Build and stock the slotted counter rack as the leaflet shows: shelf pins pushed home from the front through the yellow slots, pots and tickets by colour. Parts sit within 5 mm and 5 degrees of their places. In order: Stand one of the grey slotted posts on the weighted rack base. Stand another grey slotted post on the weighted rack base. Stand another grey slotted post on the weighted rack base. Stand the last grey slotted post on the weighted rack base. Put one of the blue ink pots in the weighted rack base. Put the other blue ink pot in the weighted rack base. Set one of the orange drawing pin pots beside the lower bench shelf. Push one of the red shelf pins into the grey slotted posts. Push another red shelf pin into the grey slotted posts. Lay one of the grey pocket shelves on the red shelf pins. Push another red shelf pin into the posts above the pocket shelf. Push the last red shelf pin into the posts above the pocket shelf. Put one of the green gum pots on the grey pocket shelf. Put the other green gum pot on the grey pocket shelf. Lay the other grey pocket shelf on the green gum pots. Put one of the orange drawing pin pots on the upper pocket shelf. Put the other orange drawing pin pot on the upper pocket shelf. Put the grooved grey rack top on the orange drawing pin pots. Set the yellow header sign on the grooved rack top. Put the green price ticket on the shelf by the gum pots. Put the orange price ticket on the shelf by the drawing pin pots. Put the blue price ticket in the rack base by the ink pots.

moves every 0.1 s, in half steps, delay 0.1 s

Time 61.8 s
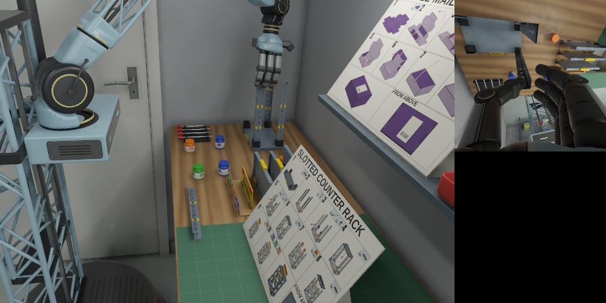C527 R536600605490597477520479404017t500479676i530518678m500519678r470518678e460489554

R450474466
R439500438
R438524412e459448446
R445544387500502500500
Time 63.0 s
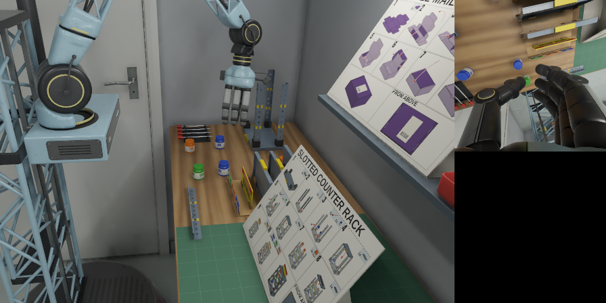C527 R507621543492598483482482403017t500479676i530518678m500519678r470518678e440467528

R457554372504554488500
R459552375505554489500e504496459
R461550382503552491500m500499500e512500461
R460550380503552491500e518504459
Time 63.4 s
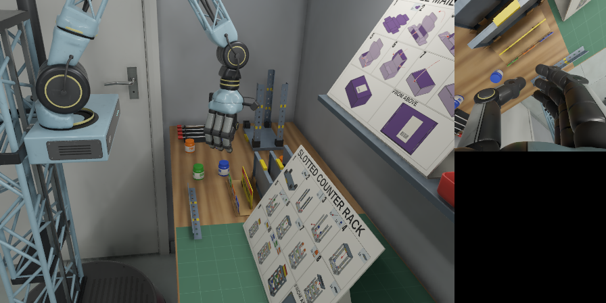C527 R499632517495599489446488417017t500479676i530518678m500519678r470519678e440466519

R456552375503552491500
R457556372504554492500e536514456
R458554374506554494500e545520460
R460552380506552494500e550524459
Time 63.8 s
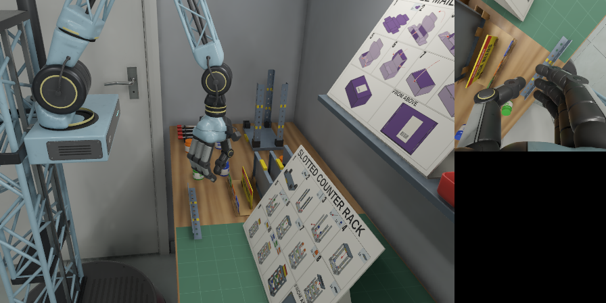C527 R491643492497600495418494443016t500479676i530518678m500518678r470519678e447468510

R463548388506548494500e550526449
R465544395504544495500e546526440
R469540405502540496500e538526435
R476532425502534496500e529522439
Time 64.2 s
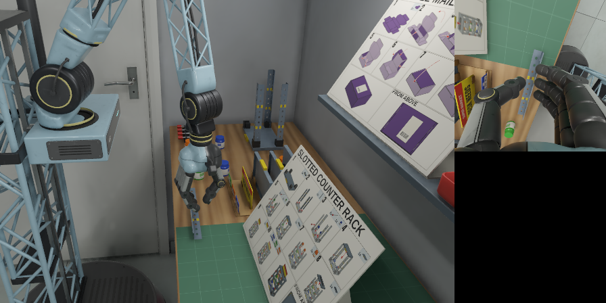C527 R485651473499600499405498468016t500479676i530518678m500518678r470519678e455472501

R483522446502524496500
R490512471502512499500
R494506487500504500500
hold
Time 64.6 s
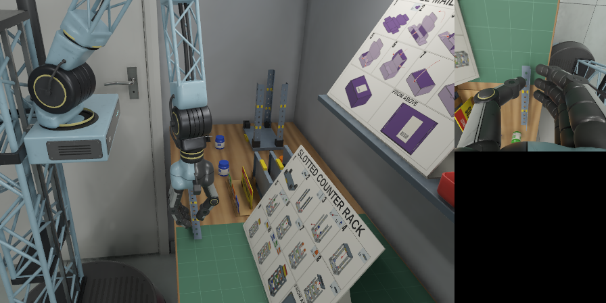C527 R481656463500600501402500483016t500479676i530518678m500518678r470519678e459476490

hold
R501508502
R503520501
R502536499
